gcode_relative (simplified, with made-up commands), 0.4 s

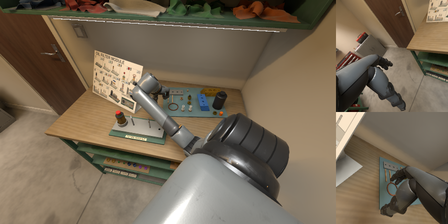R 506 -443 109, 0 0 -100, 18 -98 0, 77, tips 17 0 123, 28 93 125, 6 93 124, -13 40 66. L 542 272 254, 0 0 -100, -100 0 0, 96, tips 17 13 122, 29 -106 123, 6 -107 125, -18 -107 121. Base. Head -48 48. Camera 103 -59 624, 45 -50 -74, -74 -67 0

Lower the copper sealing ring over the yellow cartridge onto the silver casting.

T1 G91 G1 X-25.8 Y-68.6 Z-26.8 A0.5 B0.1 C-6.9 S77.0
